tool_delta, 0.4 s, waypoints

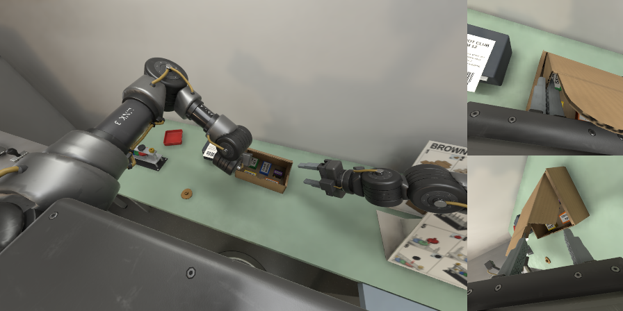R 258 480 301, -51 63 58, 42 77 -47, 60. L 37 534 431, 27 70 66, 94 -6 -32, 2. Base. Camera 664, 0 78 63, 100 0 0

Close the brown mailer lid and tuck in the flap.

R499481487539448551500 L500499500500500500498 B500500500
